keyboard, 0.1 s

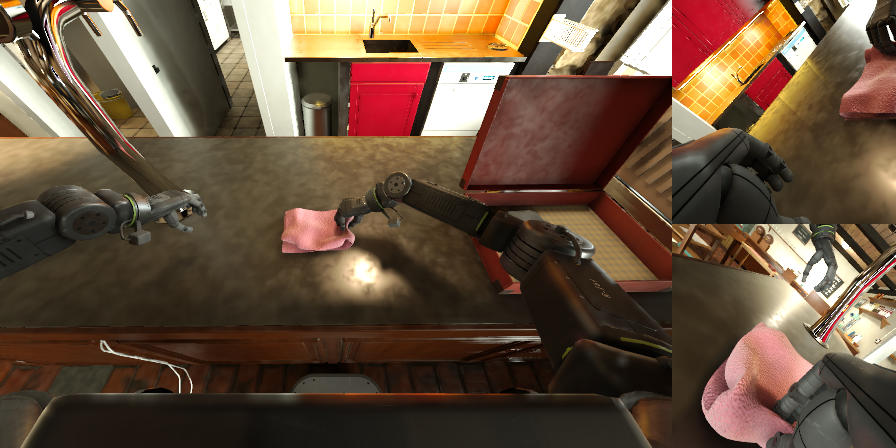R 23 528 401, -25 97 1, -97 -25 2, 6, tips 7 23 104, 18 40 105, 5 43 105, -11 40 103, -24 40 92. L -341 422 340, 7 98 16, -41 17 -90, 32, tips 13 -17 105, 17 -62 105, 3 -62 105, -10 -62 102, -23 -64 92. Base. Head 0 52. Camera 555, 0 79 61, 100 0 0

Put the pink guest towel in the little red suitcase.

R> a1 r8 l1 x6 L> x1
